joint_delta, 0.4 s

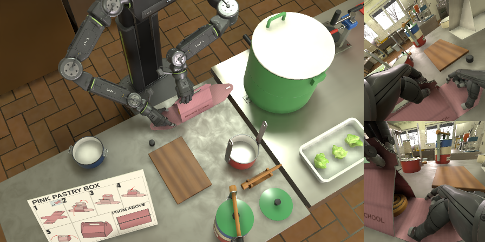R joints 40 68 -81 105 -11 -11 135, 483 -223 11, 15 69 -71, 98 -19 2, 49, tips 16 -3 103, 13 81 105, 5 37 62, -8 34 55, -18 33 50. L joints 82 -1 -99 89 44 -73 97, 486 -166 124, -2 -15 -99, -99 12 0, 0, tips 13 -36 102, 18 -47 104, 3 -48 104, -10 -50 101, -23 -48 92. Torso joints 795. Base. Camera 1170 -662 1628, -36 26 -90, 61 79 -1

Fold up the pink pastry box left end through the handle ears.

R542518465526535490482498t495501501i499498501m500500500r500500500l500500500 L502501501502501498500500t502482493i499511496m501507498r500500500l500502500 B500500500
